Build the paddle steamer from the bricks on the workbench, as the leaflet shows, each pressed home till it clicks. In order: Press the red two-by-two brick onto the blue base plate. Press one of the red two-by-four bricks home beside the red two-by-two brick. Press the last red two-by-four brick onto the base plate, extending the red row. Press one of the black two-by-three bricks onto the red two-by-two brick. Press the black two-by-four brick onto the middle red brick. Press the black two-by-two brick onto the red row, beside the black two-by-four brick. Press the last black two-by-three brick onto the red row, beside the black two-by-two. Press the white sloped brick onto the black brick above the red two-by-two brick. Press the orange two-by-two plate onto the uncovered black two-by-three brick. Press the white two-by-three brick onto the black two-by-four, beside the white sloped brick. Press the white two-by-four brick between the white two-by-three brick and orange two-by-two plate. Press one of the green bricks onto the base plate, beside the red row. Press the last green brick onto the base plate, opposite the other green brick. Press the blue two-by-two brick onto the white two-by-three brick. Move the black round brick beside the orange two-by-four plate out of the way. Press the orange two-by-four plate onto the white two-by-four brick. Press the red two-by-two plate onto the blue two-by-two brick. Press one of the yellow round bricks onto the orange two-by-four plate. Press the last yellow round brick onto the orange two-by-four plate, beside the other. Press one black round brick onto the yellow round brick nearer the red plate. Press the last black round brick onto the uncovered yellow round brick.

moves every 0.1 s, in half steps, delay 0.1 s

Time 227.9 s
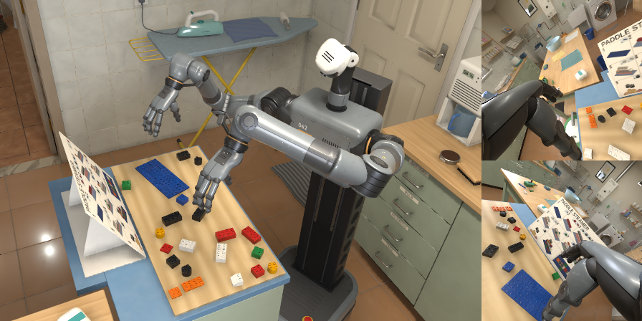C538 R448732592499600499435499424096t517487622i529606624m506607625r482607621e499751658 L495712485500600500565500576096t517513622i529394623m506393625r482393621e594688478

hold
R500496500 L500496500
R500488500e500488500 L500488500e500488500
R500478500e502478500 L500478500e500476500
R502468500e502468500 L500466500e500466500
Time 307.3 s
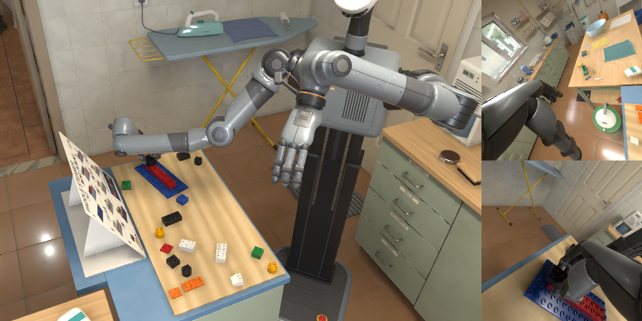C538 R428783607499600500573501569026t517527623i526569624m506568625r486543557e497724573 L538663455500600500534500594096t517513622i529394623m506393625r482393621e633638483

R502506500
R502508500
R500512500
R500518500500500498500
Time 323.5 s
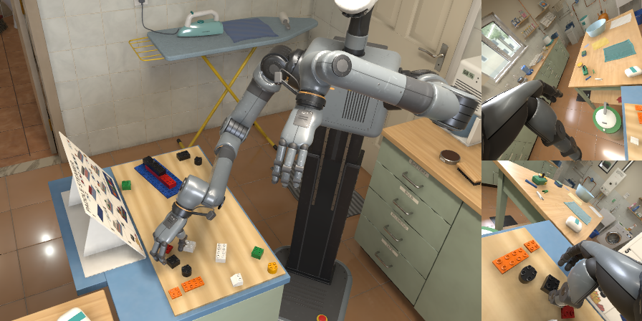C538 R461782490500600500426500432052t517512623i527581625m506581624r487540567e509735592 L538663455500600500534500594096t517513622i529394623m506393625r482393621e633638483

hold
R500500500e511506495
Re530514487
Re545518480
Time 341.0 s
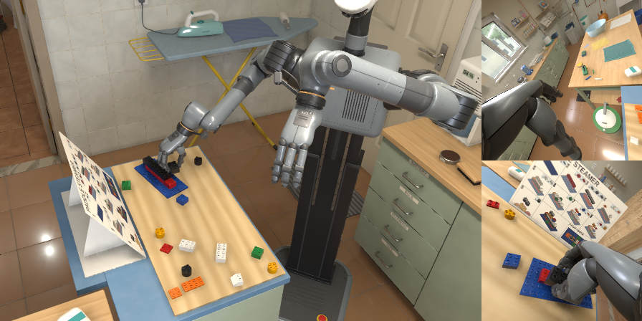C538 R452773586501600499412501453026t517524623i525566625m506566625r486543557e536704660 L538663455500600500534500594096t517513622i529394623m506393625r482393621e633638483

R495510468498466500500
R496520474498474500500e452478498
R498530484500484498500e466494493
R500530492500492498500e484506491
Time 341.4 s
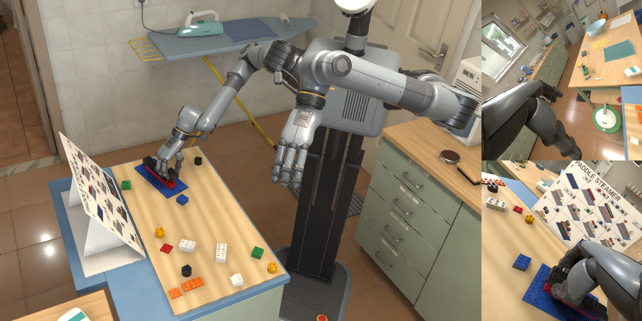C538 R451776580502600499424501435025t517524623i525566625m506566625r486543556e525698661 L538663455500600500534500594096t517513622i529394623m506393625r482393621e633638483

R500522498500496500500
R500512500
hold
hold
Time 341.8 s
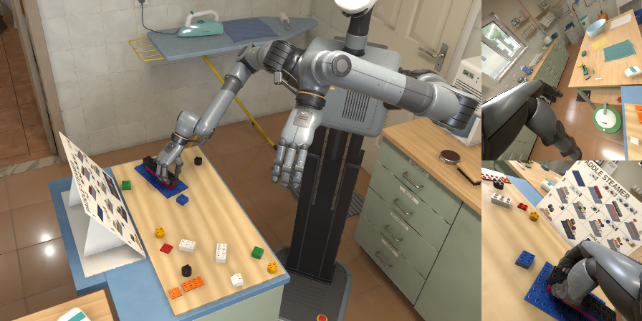C538 R451781579502600499426501433025t517524623i525566625m506566625r486543556e522699659 L538663455500600500534500594096t517513622i529394623m506393625r482393621e633638483

hold
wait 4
R500502502498500502500
R499506504499498504500
R499506504499498504500
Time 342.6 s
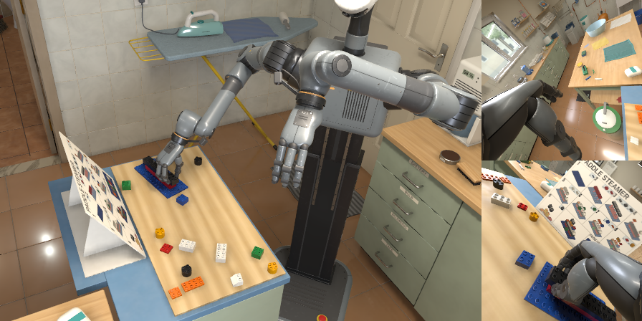C538 R451781579501600499426500433025t517524623i525566625m506566625r486543556e523699659 L538663455500600500534500594096t517513622i529394623m506393625r482393621e633638483

R498504502498498502500
R498504502
R500506502
R500504500
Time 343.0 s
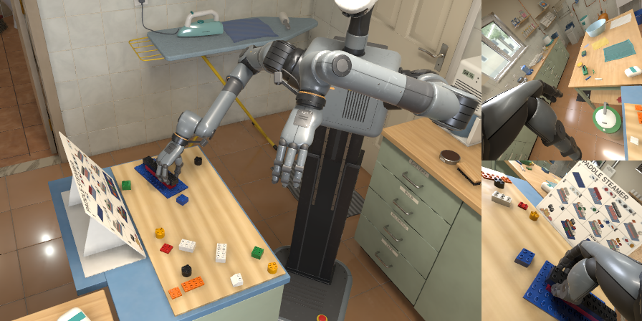C538 R451782580500600498427498432025t517524623i525566625m506566625r486543556e524700659 L538663455500600500534500594096t517513622i529394623m506393625r482393621e633638483

R498504498
R498506500
R500508500
R500514500
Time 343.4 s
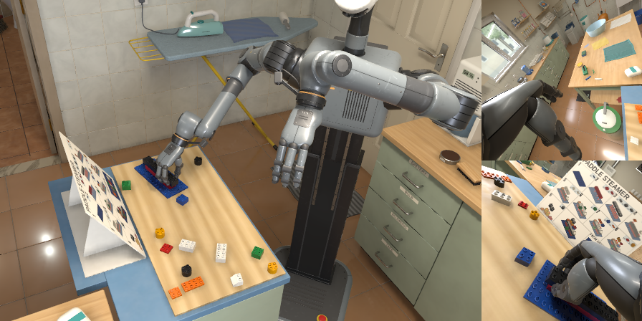C538 R451783580499600498427498432025t517524623i525566625m506566625r486543556e524700659 L538663455500600500534500594096t517513622i529394623m506393625r482393621e633638483

R500520500500500500500
R498522502
R498524502
R498526502
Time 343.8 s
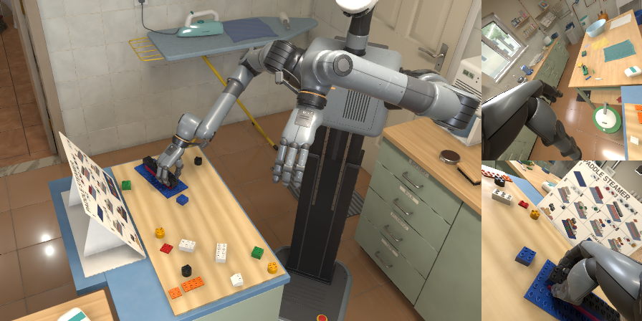C538 R451784580498600498427497431025t517524623i525566625m506565624r486543556e524701658 L538662456500600500534500594096t517513622i529394623m506393625r482393621e633638483

R500524500 L493502497
hold
hold
R500518502
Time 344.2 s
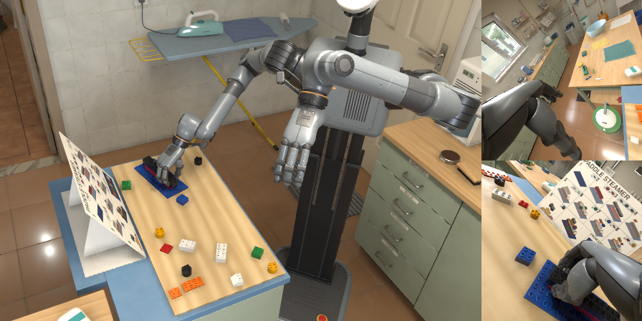C538 R451784580498600498427497431025t517523623i525565625m506565624r486543556e524702658 L539662456500600500534500594096t517513622i529394623m506393625r482393621e633638483

R500512502
R500508500
R500504500
hold
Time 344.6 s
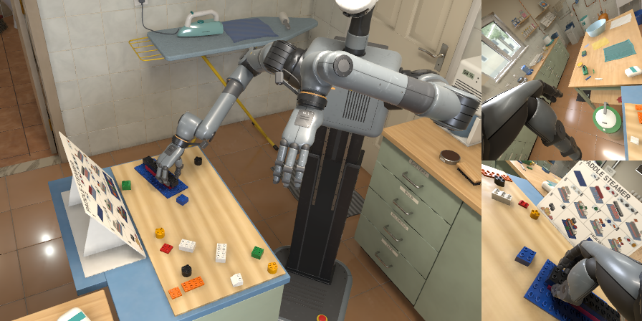C538 R451784580499600498427498431025t517524623i525565625m506565624r486543556e524701659 L538663455500600500534500594096t517513622i529394623m506393625r482393621e633638483

R500504502 L498500500
L498500500
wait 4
R498502502498500498500
R498502502496500499500
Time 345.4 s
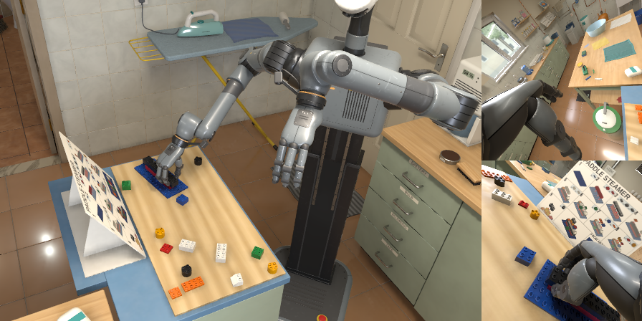C538 R451784580499600498427498431026t517524623i525566625m506565624r486543556e524701659 L538663455500600500534500594096t517513622i529394623m506393625r482393621e633638483

R498506502
R498512502
R498516502
R498522502t503532489i499484494
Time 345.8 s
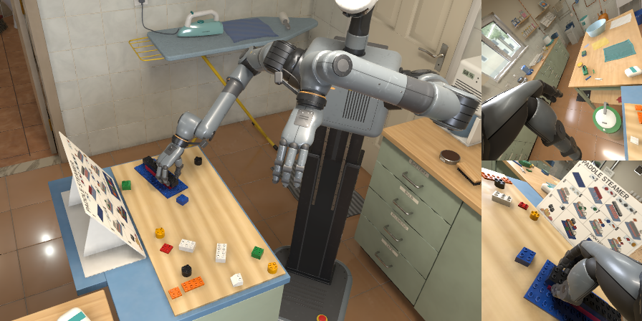C538 R451784580499600496427497431026t517524623i525566625m506565624r486543556e524701659 L538662455500600500534500594096t517513622i529394623m506393625r482393621e633638483

R498528502
R498530502
R498532502
R498530502 L491502498
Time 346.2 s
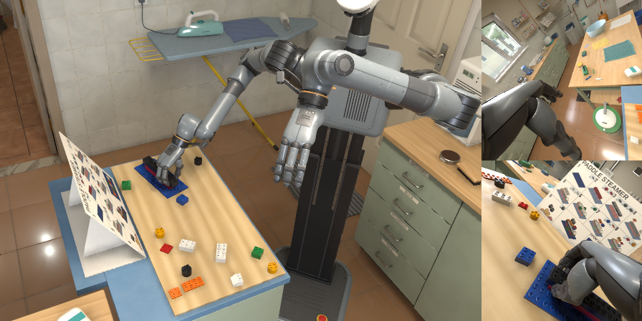C538 R451784580498600496427496431025t517524623i525565624m506565624r486543556e524701658 L539662456500600500534500594096t517513622i529394623m506393625r482393621e633638483

hold
hold
R500522502t502525493i499489497m500489496
R500516502t501509498i500496499m500496499
R498510502t500499500i500501500m500501500
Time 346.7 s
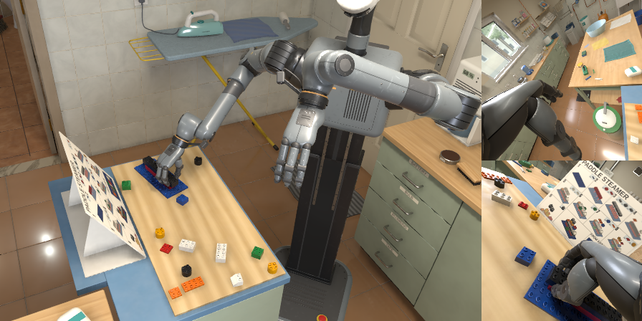C538 R451784580499600496427496431026t517523623i525565624m506565623r486543556e524702658 L539662456500600500534500594096t517513622i529394623m506393625r482393621e633638483

R500502502500498498500t500499500
R500498502t500499500i500502500m500502500
R501494504500500500500t500498500i500502500m500502500
R501486504t500496500i501506500m500506500r500499502
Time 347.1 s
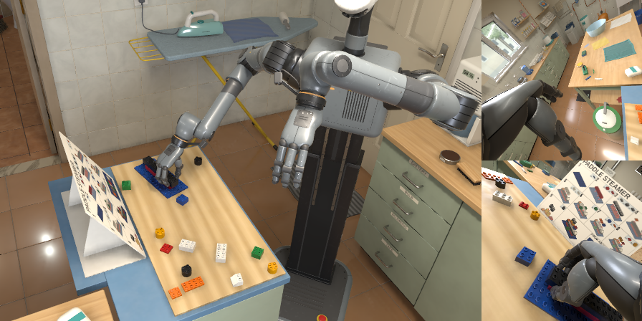C538 R450784580500600496428497431030t517520623i525567624m506567624r486543556e523700659 L538663455500600500534500594096t517513622i529394623m506393625r482393621e633638483

R502480502t500491500i501511500m500512500r500499505
R502472498i501511500m500512500r500499505 L500500500
R503466493500498500500t500495501m500508501r500499505
R510472481500494500500r500499505
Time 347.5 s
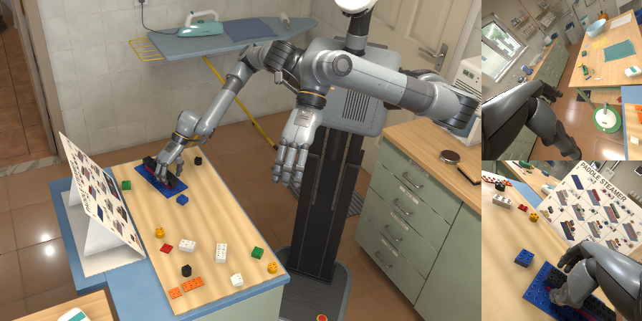C538 R451780580499600496428497431048t517513623i526577624m506577624r487542560e523698660 L538662455500600500534500594096t517513622i529394623m506393625r482393621e633638483

R521484465500490500500t500501500i500502500r500499505
R535494443500484500500t500501500
R545498426500478500500
R551500417502474500500
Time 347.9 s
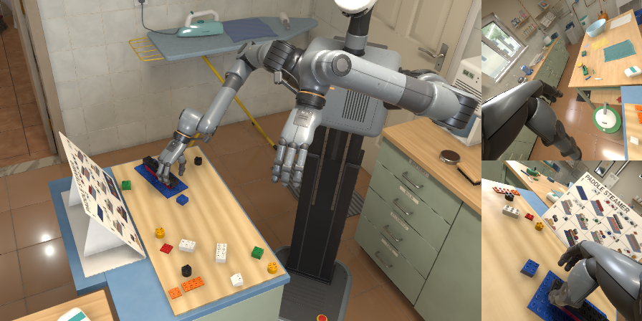C538 R455776573500600496433497426052t517512624i527581624m506581625r487541566e521697660 L538662456500600500534500594096t517513622i529394623m506393625r482393621e633638483

R552500413502472500500
R554498410500472500500
R554500412500472498500
R554500412500472498500
